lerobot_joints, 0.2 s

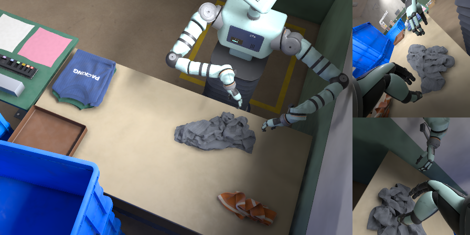R joints 65 29 -68 119 71 -81 60, 340 72 994, 0 0 -100, 46 89 0, 52, tips 12 7 104, 17 72 105, 3 72 105. L joints 29 80 -35 111 115 -60 -19, 411 294 984, 0 0 -100, -47 88 0, 28, tips 13 -19 105, 18 -60 105, 3 -60 105. Torso joints 325. Base. Camera 1418 100 2671, -45 -15 -88, -39 92 5
{"right_j1.pos": 64.8, "right_j2.pos": 29.1, "right_j3.pos": -67.7, "right_j4.pos": 118.9, "right_j5.pos": 70.9, "right_j6.pos": -81.3, "right_j7.pos": 60.3, "right_grip.pos": 64, "right_thumb_x.pos": 12.1, "right_thumb_y.pos": 7.1, "right_thumb_z.pos": 104.4, "right_index_x.pos": 17.4, "right_index_y.pos": 71.6, "right_index_z.pos": 105.5, "right_middle_x.pos": 3.4, "right_middle_y.pos": 71.7, "right_middle_z.pos": 105.1, "left_j1.pos": 28.6, "left_j2.pos": 79.7, "left_j3.pos": -34.7, "left_j4.pos": 111.4, "left_j5.pos": 115.4, "left_j6.pos": -60.3, "left_j7.pos": -18.8, "left_grip.pos": 35, "left_thumb_x.pos": 12.9, "left_thumb_y.pos": -19.0, "left_thumb_z.pos": 104.7, "left_index_x.pos": 17.7, "left_index_y.pos": -59.8, "left_index_z.pos": 105.5, "left_middle_x.pos": 3.4, "left_middle_y.pos": -59.7, "left_middle_z.pos": 105.0, "t1.pos": 324.7, "forward.pos": 0.0, "left.pos": 0.0, "turn_left.pos": 0.0}

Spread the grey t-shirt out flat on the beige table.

{"right_j1.pos": 64.7, "right_j2.pos": 28.3, "right_j3.pos": -67.9, "right_j4.pos": 118.3, "right_j5.pos": 70.5, "right_j6.pos": -80.5, "right_j7.pos": 59.1, "right_grip.pos": 65, "right_thumb_x.pos": 12.2, "right_thumb_y.pos": 6.8, "right_thumb_z.pos": 104.4, "right_index_x.pos": 17.3, "right_index_y.pos": 71.8, "right_index_z.pos": 105.5, "right_middle_x.pos": 3.5, "right_middle_y.pos": 71.9, "right_middle_z.pos": 104.8, "left_j1.pos": 28.6, "left_j2.pos": 79.1, "left_j3.pos": -34.9, "left_j4.pos": 111.3, "left_j5.pos": 115.3, "left_j6.pos": -60.6, "left_j7.pos": -19.5, "left_grip.pos": 35, "left_thumb_x.pos": 13.1, "left_thumb_y.pos": -18.7, "left_thumb_z.pos": 104.8, "left_index_x.pos": 17.6, "left_index_y.pos": -60.1, "left_index_z.pos": 105.7, "left_middle_x.pos": 3.4, "left_middle_y.pos": -59.5, "left_middle_z.pos": 104.9, "t1.pos": 324.7, "forward.pos": 0.1, "left.pos": 0.2, "turn_left.pos": 0.0}
